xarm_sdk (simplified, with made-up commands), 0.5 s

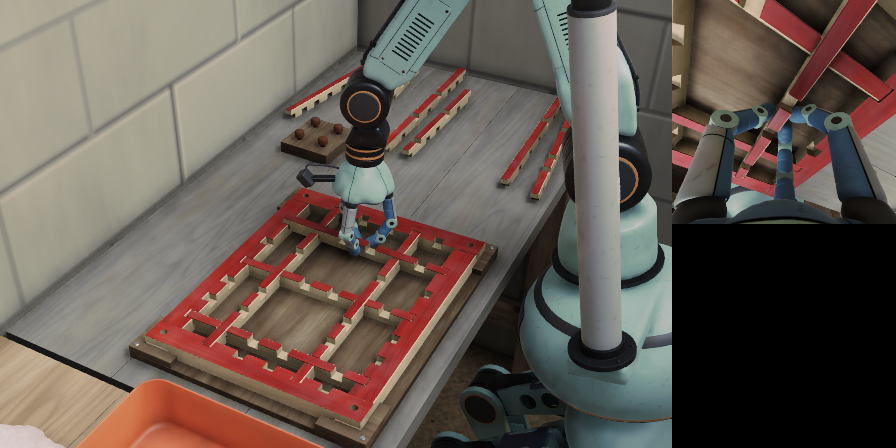R 290 131 35, -1 7 -100, 1 -100 -7, 15, tips 0 -19 146, 11 8 144, -11 8 144. Base. Camera -245 1161 889, 40 -71 -58, -87 -49 0
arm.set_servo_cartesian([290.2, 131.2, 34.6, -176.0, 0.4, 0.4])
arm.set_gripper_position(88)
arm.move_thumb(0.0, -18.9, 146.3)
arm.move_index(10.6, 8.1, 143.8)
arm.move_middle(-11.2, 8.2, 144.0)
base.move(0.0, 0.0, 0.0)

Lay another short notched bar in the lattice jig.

arm.set_servo_cartesian([292.4, 131.5, 36.3, -176.1, 0.4, 0.3])
arm.set_gripper_position(3)
arm.move_thumb(0.0, -12.3, 143.2)
arm.move_index(8.6, 4.8, 142.5)
arm.move_middle(-9.4, 4.7, 142.5)
base.move(0.0, -0.1, 0.0)
